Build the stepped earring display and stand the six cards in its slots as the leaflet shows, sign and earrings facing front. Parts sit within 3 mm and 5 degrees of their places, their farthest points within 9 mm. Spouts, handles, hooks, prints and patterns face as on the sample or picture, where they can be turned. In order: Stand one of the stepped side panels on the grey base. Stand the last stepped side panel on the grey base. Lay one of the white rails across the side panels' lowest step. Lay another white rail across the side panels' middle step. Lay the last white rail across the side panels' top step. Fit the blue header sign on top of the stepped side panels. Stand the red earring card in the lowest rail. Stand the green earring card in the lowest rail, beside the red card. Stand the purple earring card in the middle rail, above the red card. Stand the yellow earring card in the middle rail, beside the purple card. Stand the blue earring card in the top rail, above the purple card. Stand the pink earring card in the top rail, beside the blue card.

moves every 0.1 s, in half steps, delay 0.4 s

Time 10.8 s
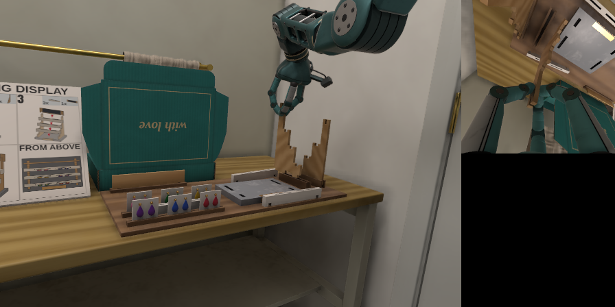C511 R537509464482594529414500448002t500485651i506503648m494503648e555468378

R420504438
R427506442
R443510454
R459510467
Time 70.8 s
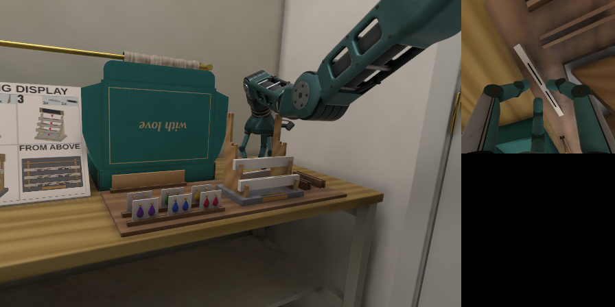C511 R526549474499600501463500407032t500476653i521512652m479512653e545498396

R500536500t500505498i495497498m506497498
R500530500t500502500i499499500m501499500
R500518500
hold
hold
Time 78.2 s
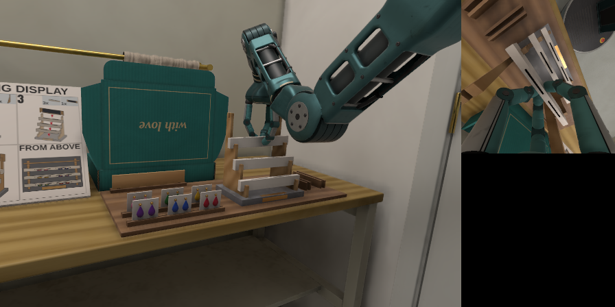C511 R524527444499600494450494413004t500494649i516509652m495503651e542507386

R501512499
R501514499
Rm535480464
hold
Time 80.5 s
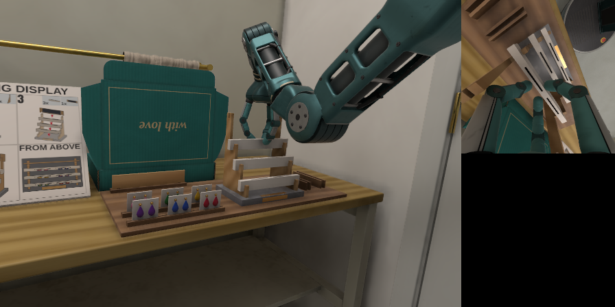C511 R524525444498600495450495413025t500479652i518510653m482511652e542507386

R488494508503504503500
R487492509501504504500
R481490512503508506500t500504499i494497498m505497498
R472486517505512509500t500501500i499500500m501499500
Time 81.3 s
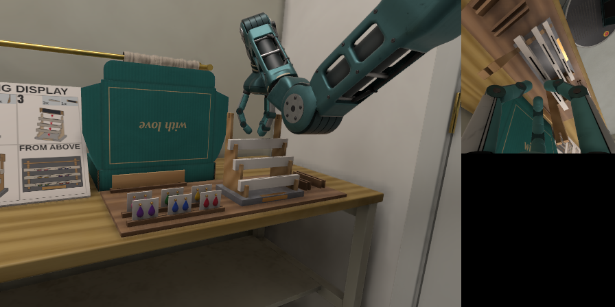C511 R521520446495600497447495416024t500480652i517510652m482510652e540503389

R427480517512532522500
R430492506512532522500
R435510491512532522500
R439522480510532520500
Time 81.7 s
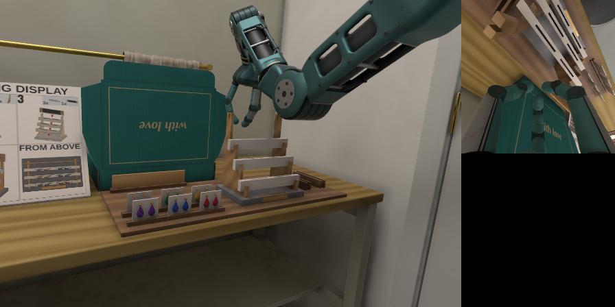C511 R510515453484599505435493424020t500481652i515509652m484509652e535497392

R442534471510532520500
R444542470509532522500
R448550469507534520500
R449550470506534519500
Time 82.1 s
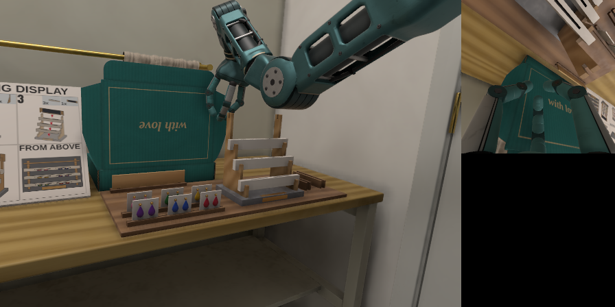C511 R495513455472594517421488440022t500480653i517510653m483510652e529494390

R453550472505534517500
R455550474503534519500
R455548474500536518500
R455544474500536518500
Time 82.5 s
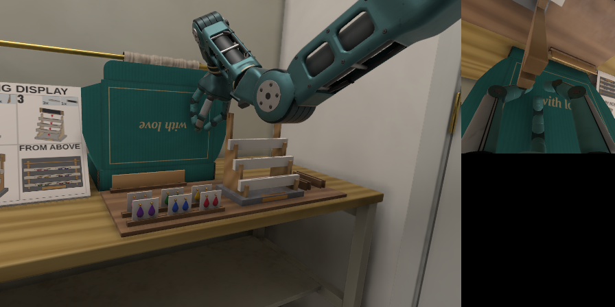C511 R482521449464588531411479459022t500480653i517510653m483510652e526500382

R457538476498536518500
R462534478496536517500
R466528480493536517500
R470524479493536517500
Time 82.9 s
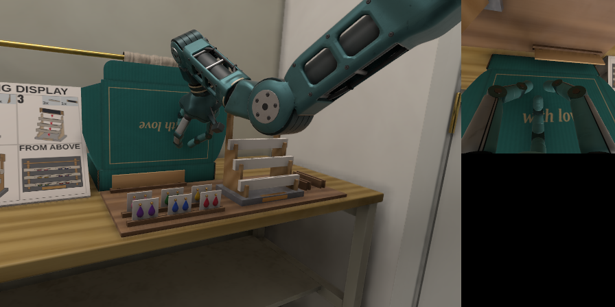C511 R473532444463583542407468481022t500480653i517510653m483510652e523504375

R474522480492536515500
R475518482489534515500
R480514483489534515500
R485512486489534515500
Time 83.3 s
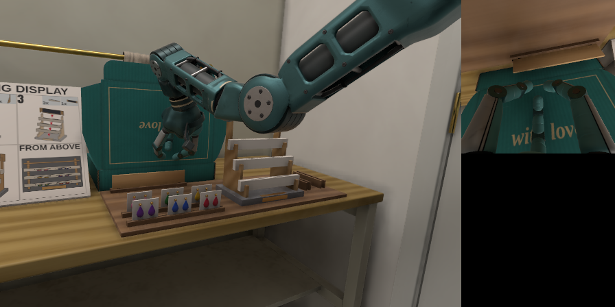C511 R464539439465579550410457506022t500480653i517510653m483510652e519502372

R489510488486536515500
R491508490486534515500
R492504491486534515500
R496504493486534515500
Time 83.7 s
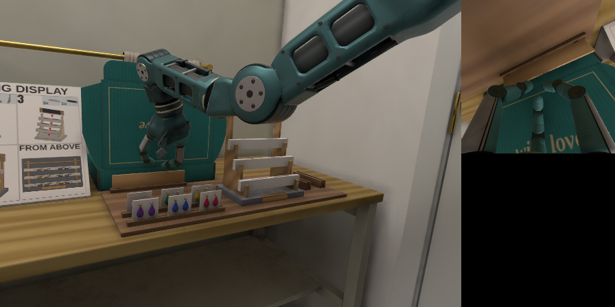C511 R459543435470579553420449531022t500480653i517510653m483510652e516499372

R497502494486534515500
R499502496485534516500
R497502497484534515500
R499502499484532515500
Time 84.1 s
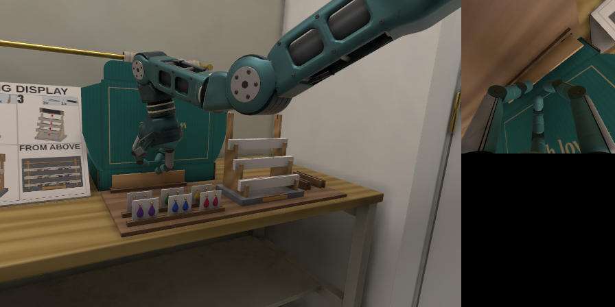C511 R457545433475581553436445554022t500480653i517510653m483510652e514495373

R497500500485532513500
R499500501484532515500
R499498501485534516500
R500500500485534516500
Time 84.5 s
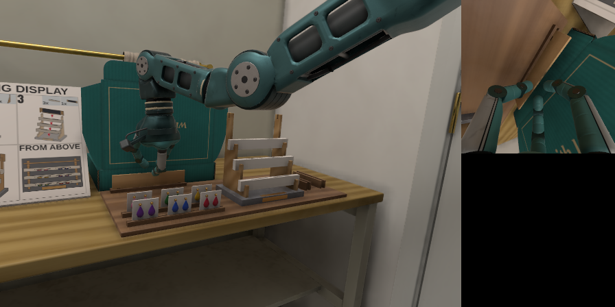C511 R457546432479584550458446573022t500480653i517510653m483510652e514493376

R500502500484532515500
R499500501484532515500
R498500504485532513500
R498500504486534515500
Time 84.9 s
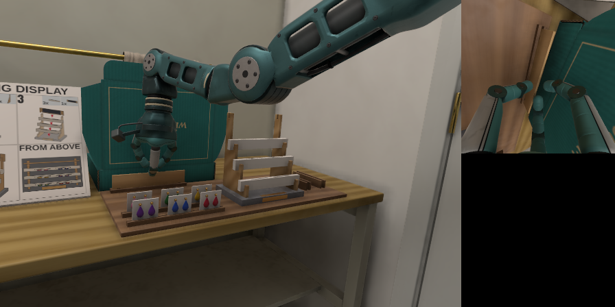C511 R457546432482587546483452586022t500480653i517510653m483510652e515492379

R499500501485534516500
R499502501484532515500
R498500504485532513500
R497500503487530512500
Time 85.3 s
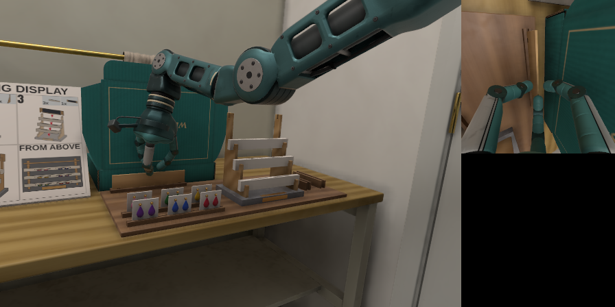C511 R456546432483590540509461592022t500480653i517510653m483510652e517491381

R497500503488524511500
R497500503491518508500
R499500501494512505500
R500500500497508503500
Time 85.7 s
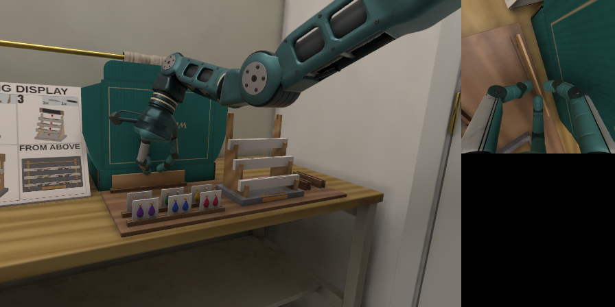C511 R456546432482592534534473590022t500480653i517510653m483510652e520493383

hold
hold
hold
hold
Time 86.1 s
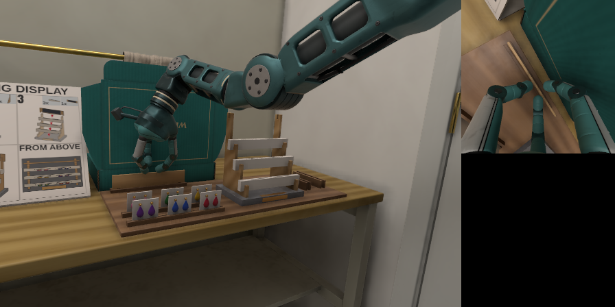C511 R455546432481594530548482586022t500480653i517510653m483510652e521494383

hold
R508496503
R515494508
R516498509
R511504506
R505506503
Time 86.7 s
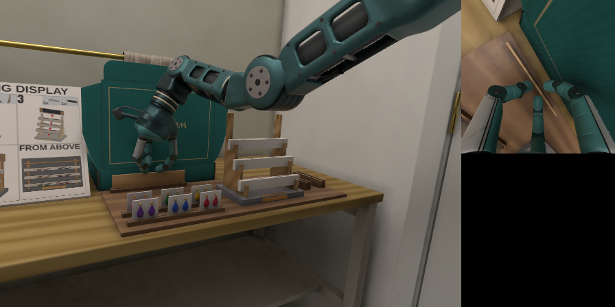C511 R456546432482594530550482585022t500480653i517510653m483510652e521494383

R501502501
hold
hold
hold
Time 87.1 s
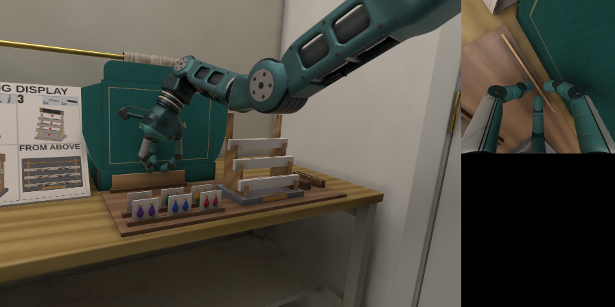C511 R458546434482594530550482585022t500480653i517510653m483510652e523495384

R495506497
R488514495
R485526492503500500500
R486530494t500502500i499499500m501499500
R492530494t500504498i495497497m505497498
R496520498t500501500i499499500m501499500
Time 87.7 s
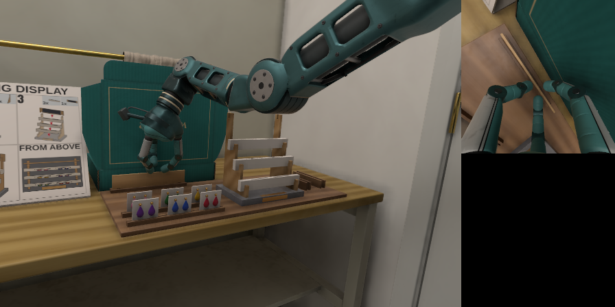C511 R458546434482594530550482585022t500480653i517510653m483510652e523495384

R500510500
Rt500499501
hold
Rt500503500i498499500m502499500
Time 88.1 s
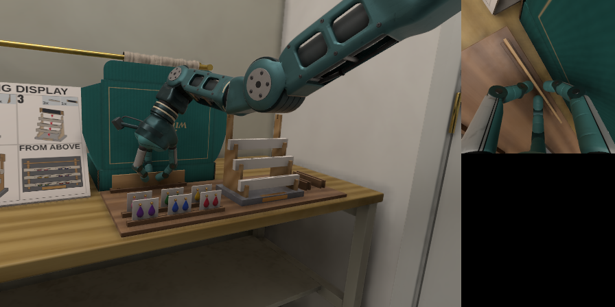C511 R455552433482593531550481585019t500482652i516509652m484509652e521495383

Rt500505500i495497500m504498500
Rt500505500
Rt500505500i495497500m504498500
Rt500505500i499499500m504498500
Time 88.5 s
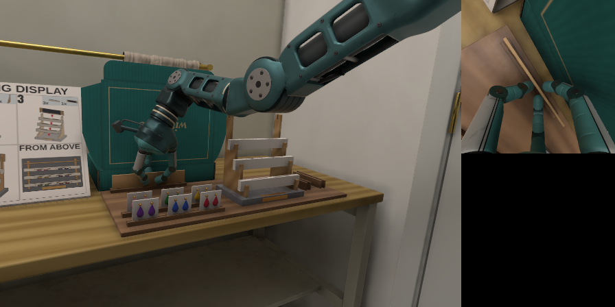C511 R455553433482593531550481585019t500482653i515509653m485509652e521495383

Rt500506500m505497500
Rt500506500
Rt500506499m506497499
Rm507496499
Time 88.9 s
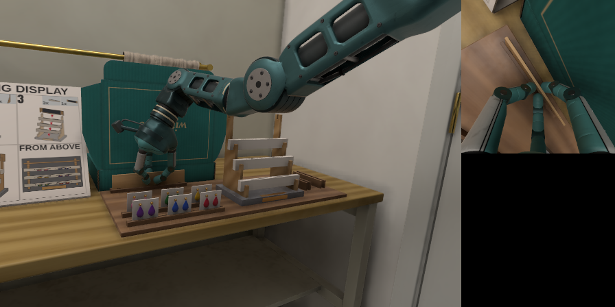C511 R455553432482593531550481585011t500488653i512507653m488507653e521495383

Rt500509495i488493494m510494494
Rt500520487i472484481m524486481
Rt500530477i461477465m536479464
Rt500532475i460477461m538478461
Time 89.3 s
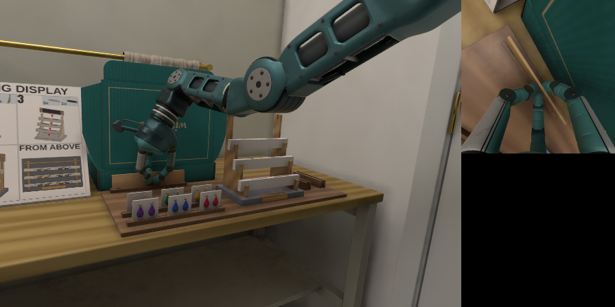C511 R456553432482593531550482585007t500492654i514508654m491505654e521495383

R497492505
R497484505
R497476505
R497470505t500530476m536479462
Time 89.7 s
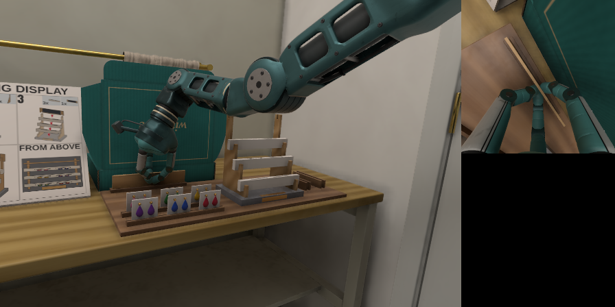C511 R456554432482593531550482585000t500495651i511506653m493504652e522495383

R501478501
hold
R503496503
hold
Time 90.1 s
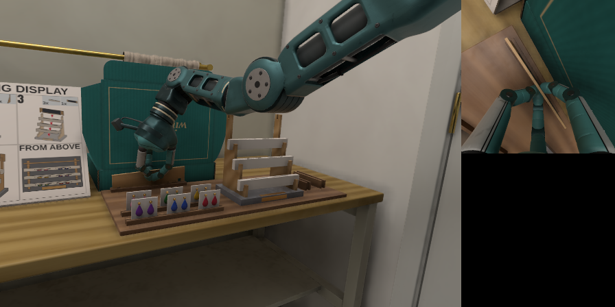C511 R455551432482594530550482585000t500496651i511506653m494504652e521495383

R503496503
hold
hold
R503496506496500498500
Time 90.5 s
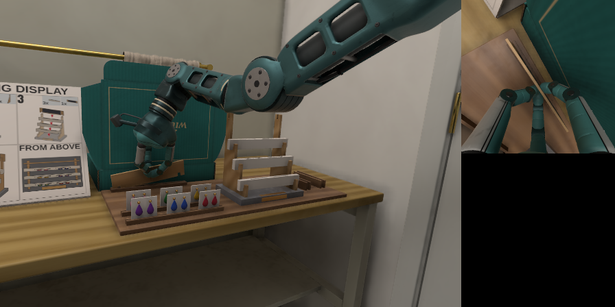C511 R455550432482594531550482585000t500496651i511506653m494503652e521495383

R504494507489500494500
R507492510486502494500
R509490510488502495500
R511490506492500497500t500528478i464479466m534480466
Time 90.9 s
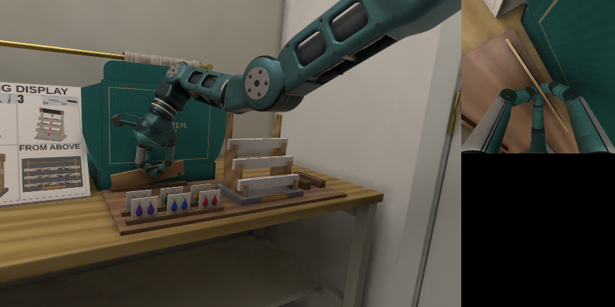C511 R455550432482594531549482585000t500496651i511506653m494504652e521494383

R512488505t500523484i469482475m529483475
R514488506t500522485i471483477m527484477
R515488505
R514482504
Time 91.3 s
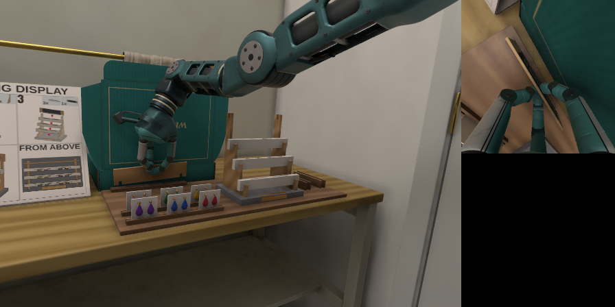C511 R456549434487597522549487586000t500496651i510506652m494503651e518484388

R514482501
R511482501
R510486499
R507492499
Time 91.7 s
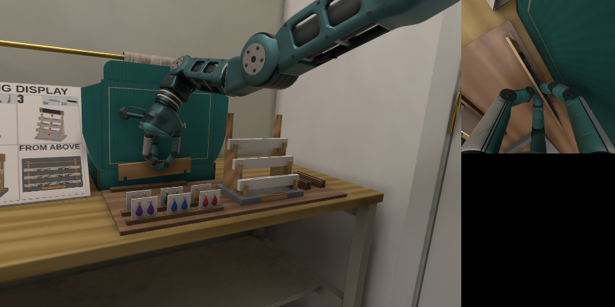C511 R459546435487597522549487586000t500496651i510506652m494504652e520484389

R503496500
hold
hold
hold
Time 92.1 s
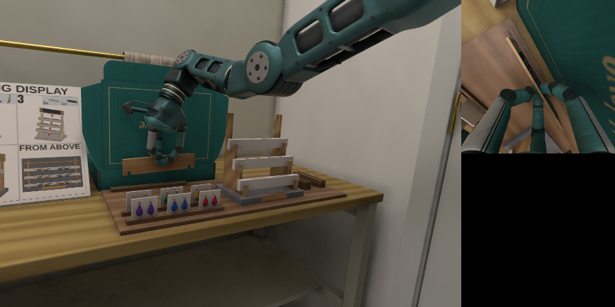C511 R461542435487597522549487586000t500496651i510506652m494504652e521488388

R500496500
R500486500e500488500
R500470500e500472500
R500456500e500460500
R501446499e500458500
R500450500e500458500
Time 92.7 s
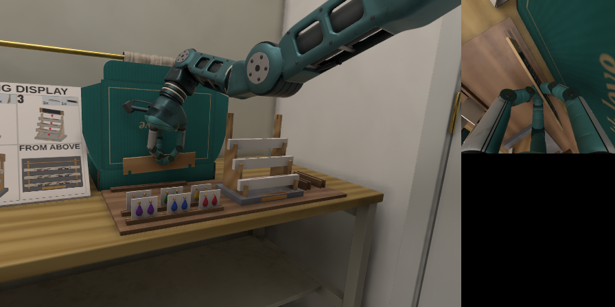C511 R462542435487597522549487586000t500496651i510506652m494504652e522488388

R500458500e500460500
R500462500e500460500
R500462500e500460500
R500462500e500460500
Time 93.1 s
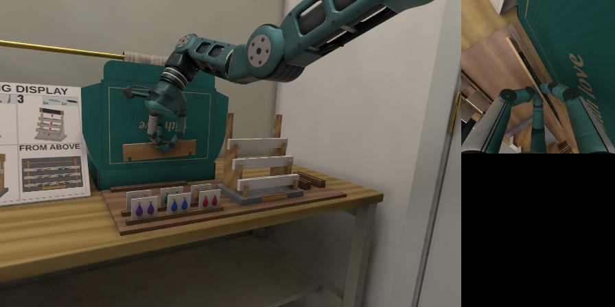C511 R462532435487597522549487586000t500496651i510506652m494504652e522481388

R500460500e500460500
R500460500e500460500
R500460500e500460500
R500462500e501460499
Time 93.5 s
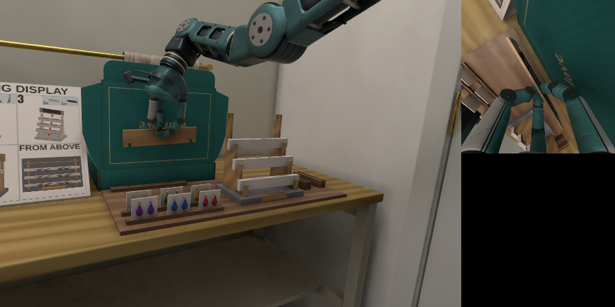C511 R461524435487597522549487586000t500496651i510506652m494504652e521472388

R500468500e501460499
R500480500e501470499
Re501486499
hold
